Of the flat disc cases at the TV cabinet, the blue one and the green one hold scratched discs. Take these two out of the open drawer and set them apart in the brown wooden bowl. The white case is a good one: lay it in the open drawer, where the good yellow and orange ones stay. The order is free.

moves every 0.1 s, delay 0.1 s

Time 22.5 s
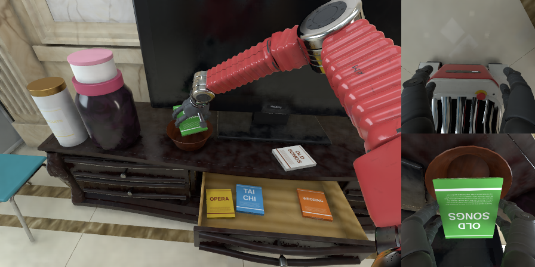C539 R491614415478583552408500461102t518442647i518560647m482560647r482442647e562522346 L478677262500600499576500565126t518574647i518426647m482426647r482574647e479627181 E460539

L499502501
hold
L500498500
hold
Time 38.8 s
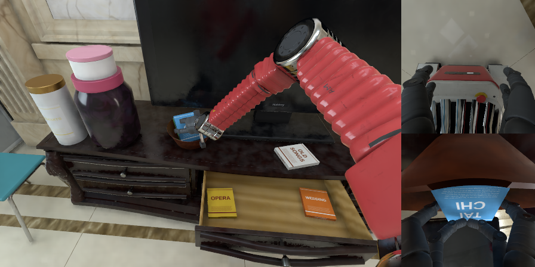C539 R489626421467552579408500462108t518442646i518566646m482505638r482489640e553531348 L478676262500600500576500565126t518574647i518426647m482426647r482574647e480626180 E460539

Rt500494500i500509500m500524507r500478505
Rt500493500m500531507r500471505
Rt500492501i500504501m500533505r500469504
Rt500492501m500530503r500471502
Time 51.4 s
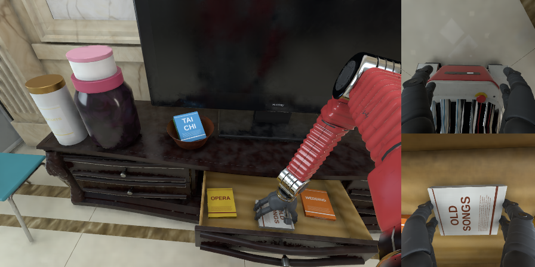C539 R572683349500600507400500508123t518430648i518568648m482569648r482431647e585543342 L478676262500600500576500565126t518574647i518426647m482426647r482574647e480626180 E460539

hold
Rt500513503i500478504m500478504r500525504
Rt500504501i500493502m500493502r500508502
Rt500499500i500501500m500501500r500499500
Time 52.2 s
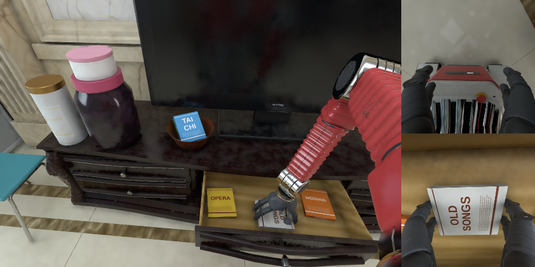C539 R572683349500600507400500509126t518426647i518572647m482573647r482427647e585543342 L478676262500600500576500565126t518574647i518426647m482426647r482574647e480626180 E460539

Rt500495497i500505497m500505497r500495497
Rt500495496i500506497m500506496r500494497
Rt500497497m500505497
Rt500499499r500498499
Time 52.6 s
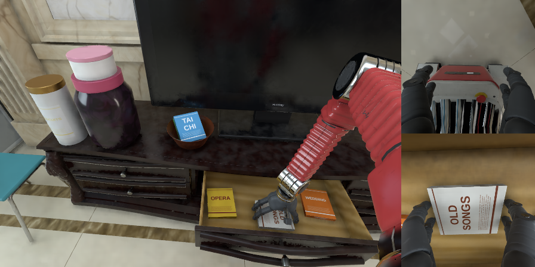C539 R572683349500600507400500509126t518422644i518577645m482577644r482422644e585543342 L478676262500600500576500565126t518574647i518426647m482426647r482574647e480626180 E460539

hold
hold
hold
R501497500
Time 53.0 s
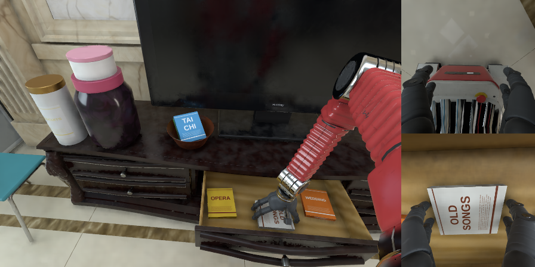C539 R572683349500600507400500509126t518422644i518578644m482578644r482422644e585543342 L478676262500600500576500565126t518574647i518426647m482426647r482574647e480626180 E460539

R500487500
R500475499
R499463497
R500456496
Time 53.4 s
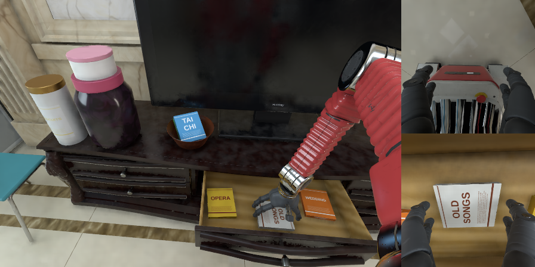C539 R572674349500600507400500508126t518422644i518578644m482578644r482422644e587534341 L478676262500600500576500565126t518574647i518426647m482426647r482574647e480626180 E460539

R499451495
R499450493
R500447492
R500445493
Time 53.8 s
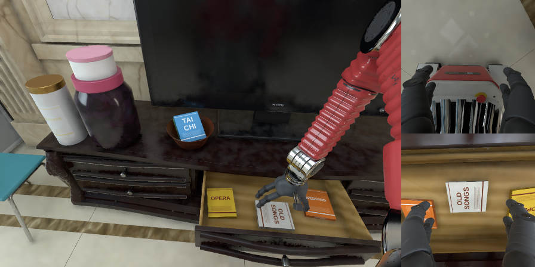C539 R572652346500600508400499508126t518422644i518578644m482578644r482422644e585512337 L478676262500600500576500565126t518574647i518426647m482426647r482574647e480626180 E460539

R500447493
R500450493
R500459494
R500471496
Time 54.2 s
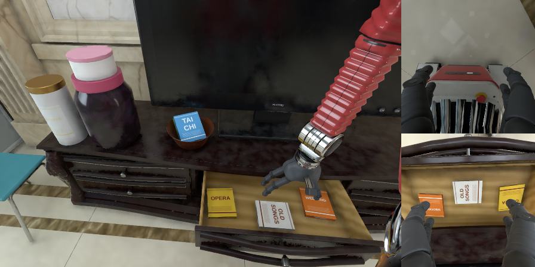C539 R572631344500600508400500509126t518422644i518578644m482578644r482422644e577491330 L478676262500600500576500565126t518574647i518426647m482426647r482574647e480626181 E460539

R500485498
hold
hold
hold
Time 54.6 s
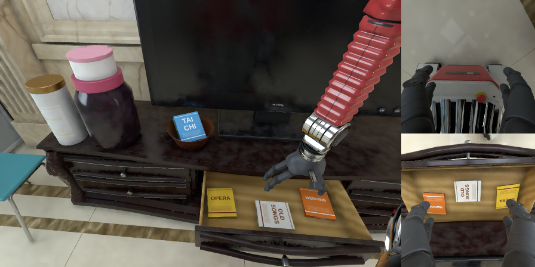C539 R571628343500600507400500509126t518422644i518578644m482578644r482422644e574487328 L478676262500600500576500565126t518574647i518426647m482426647r482574647e480626180 E460539

hold
hold
hold
hold
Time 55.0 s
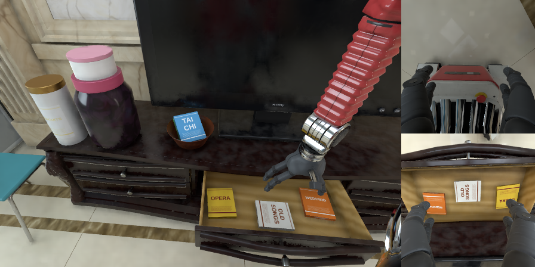C539 R571628343500600507400500509126t518422644i518578644m482578644r482422644e574487328 L478676262500600500576500565126t518574647i518426647m482426647r482574647e480626180 E460539

hold
hold
hold
hold
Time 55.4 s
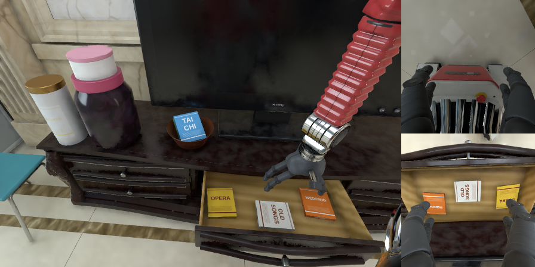C539 R571628343500600507400500509126t518422644i518578644m482578644r482422644e574487328 L478676262500600500576500565126t518574647i518426647m482426647r482574647e480626180 E460539

hold
hold
hold
hold
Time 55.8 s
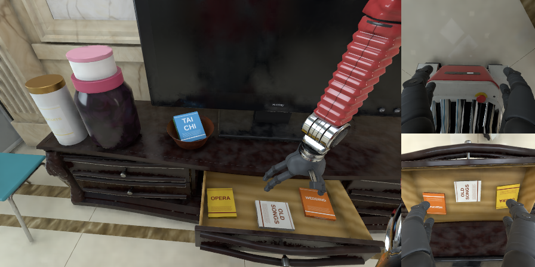C539 R571628343500600507400500509126t518422644i518578644m482578644r482422644e574487328 L478676262500600500576500565126t518574647i518426647m482426647r482574647e480626180 E460539

hold
hold
hold
hold
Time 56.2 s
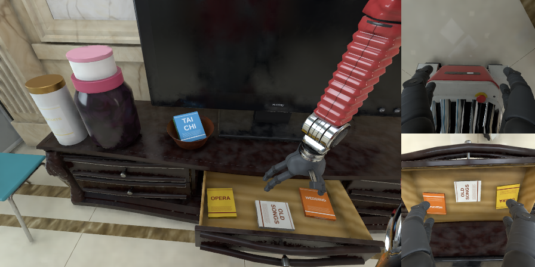C539 R571628343500600507400500509126t518422644i518578644m482578644r482422644e574487328 L478676262500600500576500565126t518574647i518426647m482426647r482574647e480626180 E460539

done
